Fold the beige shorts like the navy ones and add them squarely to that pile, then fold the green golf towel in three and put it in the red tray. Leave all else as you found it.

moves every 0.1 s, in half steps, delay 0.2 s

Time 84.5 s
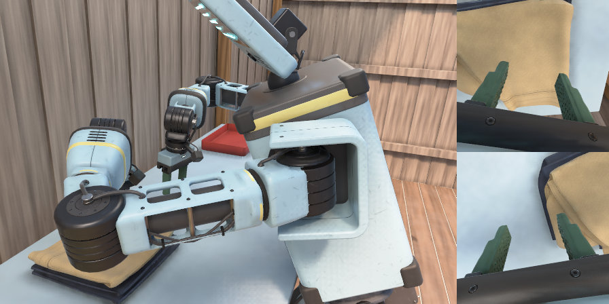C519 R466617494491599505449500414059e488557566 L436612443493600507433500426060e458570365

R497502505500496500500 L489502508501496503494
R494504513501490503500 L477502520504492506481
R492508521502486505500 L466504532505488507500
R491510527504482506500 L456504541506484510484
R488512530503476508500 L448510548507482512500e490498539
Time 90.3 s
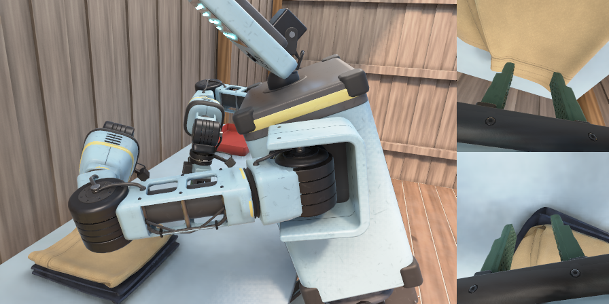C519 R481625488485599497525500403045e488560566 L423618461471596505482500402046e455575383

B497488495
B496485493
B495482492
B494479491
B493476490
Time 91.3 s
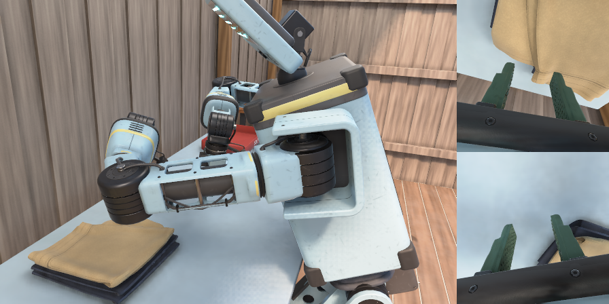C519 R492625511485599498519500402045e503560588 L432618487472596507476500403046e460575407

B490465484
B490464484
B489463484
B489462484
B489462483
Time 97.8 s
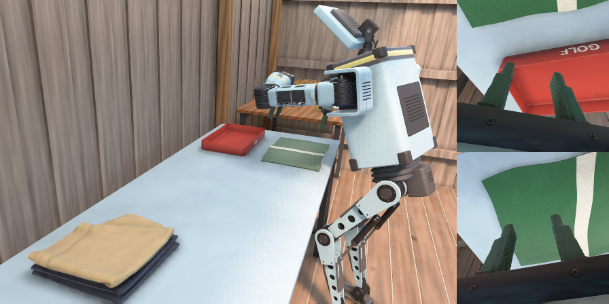C519 R630625716486599506462500408045e682560774 L567618729480596521426500432046e545575647

hold
hold
hold
hold
R503504504499500497500 L505506507500496500500
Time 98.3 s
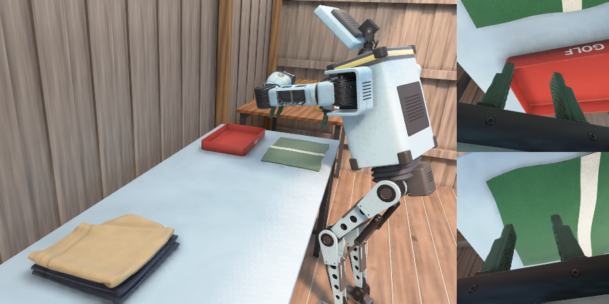C519 R631625717486599506461500408045e683560775 L568618730480596522426500433046e546575649

R505508507 L513512515498492499500
R508514511498500495500 L520520523497486496500
R512520512497498492500 L523526529497482496500
R513526515495498491500 L528534534497480496500
R514530518495498491500 L530538535497478496500
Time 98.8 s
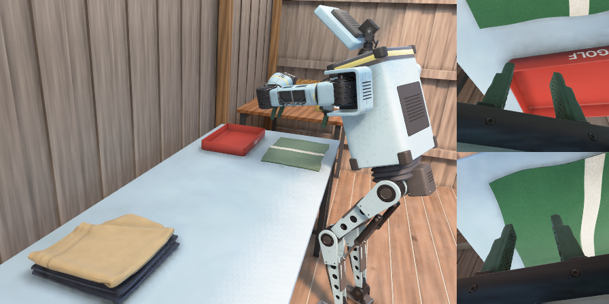C519 R632626719489599505461501408045e685561776 L571621734480596519430500428046e549577653

R514534518495500491500 L530542535497478496500
R513536515497500492500 L528546534499480497500
R510538516498498495500 L523548529499480497500
R510540516498498495500 L520550528499482497500
R511542514498500495500 L518550527499484497500
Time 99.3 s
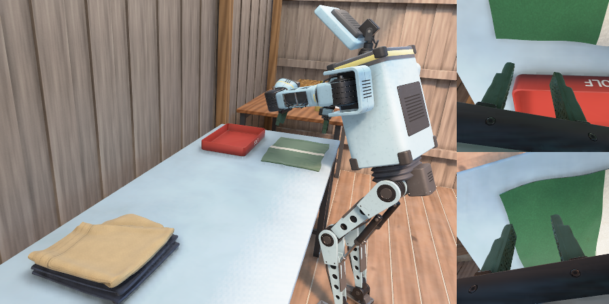C519 R636636723498600501463500407045e690566776 L579633744481597512448500415046e563583666

R507542512498500495500 L518552522498486499500e540512524
R506542510 L514550518500488500500
R505538507499500497500 L508544515501490498500
R504530506 L506534510
R503520504 L505524507500496500500
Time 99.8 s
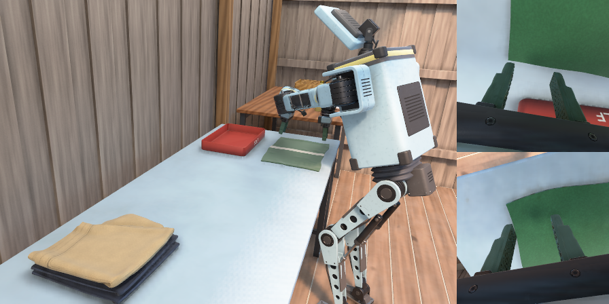C519 R638647727502600499463500407045e692571776 L583646750481598508460500409046e572587671

R501514503 L503518504500498500500
R499512502 L502512501
R500512500e496500500 L498510499
R501512498 L497510501
R500512500 L498510499
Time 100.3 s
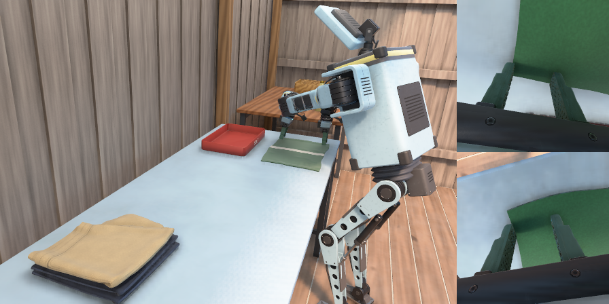C519 R639653728503600499463500407045e693574776 L585652751482598507463500407046e577589672

R500512500 L500510500
L500510500
hold
hold
R498506499498500499493 L499508497500500500492
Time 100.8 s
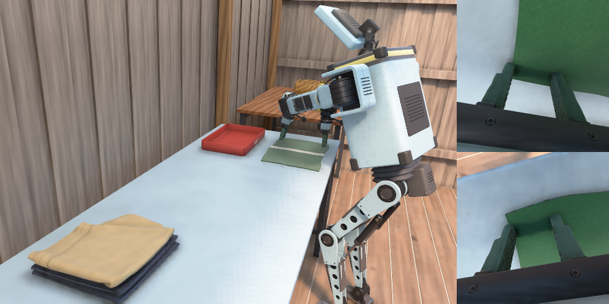C519 R639655728503600499463500407045e692575776 L584654751481598508463500407046e577590673

R497506496498500499490 L498506495500500500490
R496504494 L496506494498500499492
R498504495500500500492 L496508494498500499490
R498506495 L497506492500500500496
R498506495500500500496 L497506492500500500497
R497504492 L497508492
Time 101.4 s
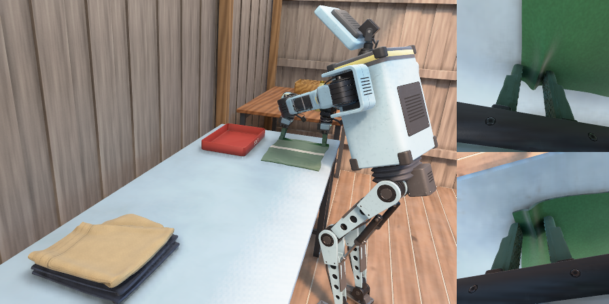C519 R638655727503600499463500407027e691575775 L584654751482598507463500407026e576590672

R499506493501500498494 L495506491498500499490
R499506493 L495506491
R498504495500502500495 L496508494500500500493
R497506492 L496506494
R497506492498500499494 L497506492500500500494
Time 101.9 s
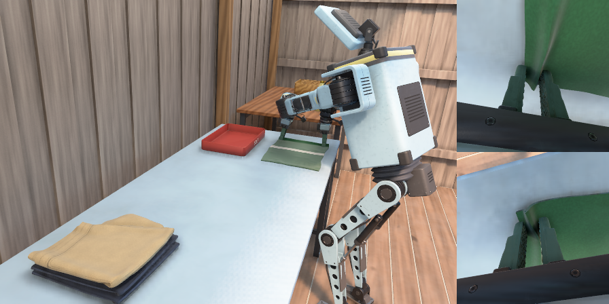C519 R638655725503600500463501407017e689576775 L584654749482598508463500407019e574591670

R498504490498500499494 L496508489498500499494
R498506490 L496508489
L495506491
hold
R499506497500500500490 L497508496499498502490
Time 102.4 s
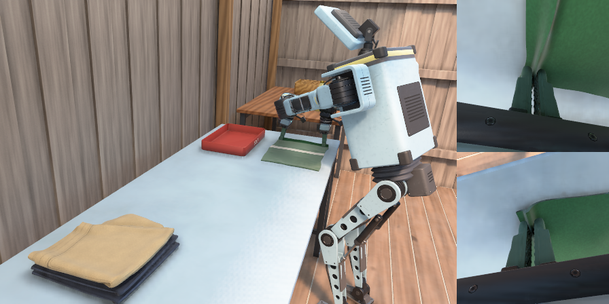C519 R637655723502600499463500407006e688576775 L583654747482598508462501407005e572592668

hold
L499506497498500499500
hold
hold
R500500496 L498502495
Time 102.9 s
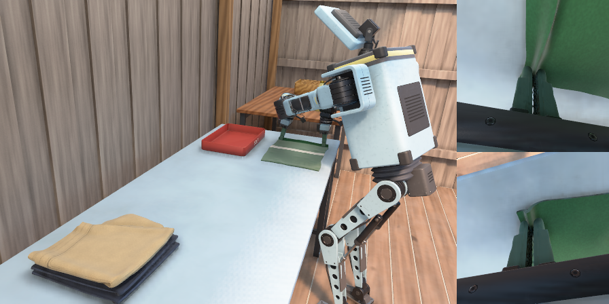C519 R637655723502600500463500407005e687576775 L583654747482598508463500407004e572592668

R499496493 L495496491
R496488489 L493488488
R495480484 L493480483
R493476479 L493474479
R491474478 L492474476e473486482
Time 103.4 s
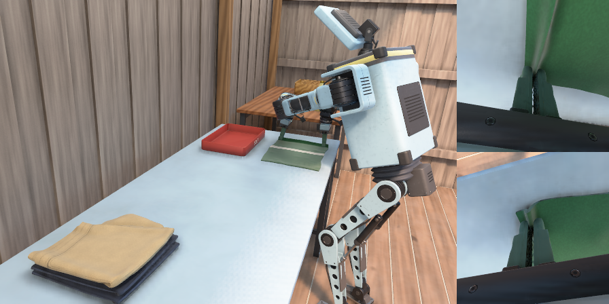C519 R636653721502600499463500407005e686576774 L582652745482598507463500407004e568591666

R491476478 L490476475
R490478475 L488476474
R491480473 L489478472
R489478472 L489478472
R489480472 L488480470
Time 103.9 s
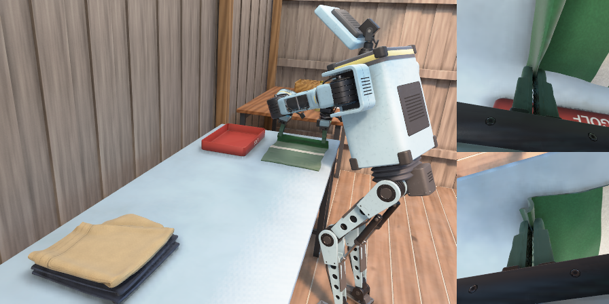C519 R634646715502600499463500407005e679574773 L579645738482598507463500407004e561589661

R489482472 L487480467
R490486471 L487484467
R488490470 L487488467
R488496470 L487496467
R488500470 L487502467
